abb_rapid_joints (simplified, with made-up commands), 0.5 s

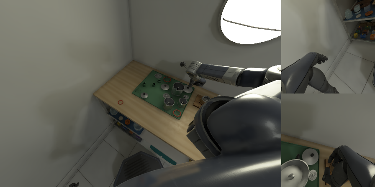R joints 82 91 -117 86 53 -70 105, 390 -586 929, -3 0 -100, 8 -100 0, 5, tips 17 32 106, 18 61 108, 6 43 74, -10 40 66, -21 39 59. L joints -35 -54 21 76 13 9 19, 139 363 633, 0 0 -100, -100 -10 0, 96, tips 15 12 123, 21 -106 124, 4 -106 125, -13 -107 122, -28 -104 102. Torso joints 637. Base. Camera 99 -32 1490, 55 -25 -80, -41 -91 0
T_ROB_R: MoveAbsJ [81.6,91.0,-116.6,86.2,53.1,-70.1,105.0], v10, fine, tool0;
T_ROB_R: g_MoveTo 5.2;
T_ROB_R: Set_thumb [17.4,32.0,106.3];
T_ROB_R: Set_index [18.0,61.2,107.6];
T_ROB_R: Set_middle [6.1,43.2,74.4];
T_ROB_R: Set_ring [-9.7,40.2,65.7];
T_ROB_R: Set_little [-21.2,39.0,59.3];
T_ROB_L: MoveAbsJ [-34.6,-53.9,20.9,75.6,12.8,9.1,19.4], v10, fine, tool0;
T_ROB_L: g_MoveTo 96.0;
T_ROB_L: Set_thumb [15.0,12.0,123.1];
T_ROB_L: Set_index [21.1,-105.7,124.2];
T_ROB_L: Set_middle [4.0,-106.2,125.3];
T_ROB_L: Set_ring [-12.6,-106.9,121.5];
T_ROB_L: Set_little [-28.2,-104.4,102.2];
Set_torso [636.9];
Set_base [0.0,0.0,0.0];

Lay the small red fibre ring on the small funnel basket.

T_ROB_R: MoveAbsJ [73.0,88.4,-118.0,90.7,46.5,-64.8,101.5], v300, fine, tool0;
T_ROB_R: g_MoveTo 6.5;
T_ROB_R: Set_thumb [17.3,31.3,106.7];
T_ROB_R: Set_index [17.5,62.2,107.9];
T_ROB_R: Set_middle [6.0,43.3,74.7];
T_ROB_R: Set_ring [-9.8,40.2,65.6];
T_ROB_R: Set_little [-21.0,39.0,59.5];
T_ROB_L: MoveAbsJ [-34.8,-52.9,20.9,73.9,12.7,9.9,19.3], v20, fine, tool0;
Set_torso [643.2];
Set_base [0.0,0.3,0.0];
